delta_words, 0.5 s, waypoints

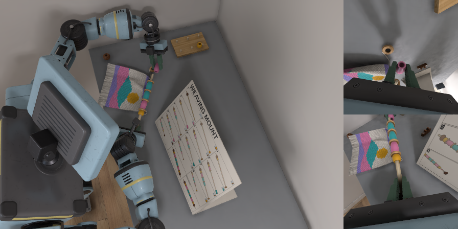R -100 1396 604, 18 71 68, 97 -1 -24, 10. L -19 1383 899, 16 85 -50, 90 -34 -28, 23. Base. Camera 1440, 3 90 43, 100 -3 0

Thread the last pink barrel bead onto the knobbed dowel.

R up 1 tipaway 0 close 10 L left 6 near 6 tipnear 2 tipleft 1 close 23 B500500500
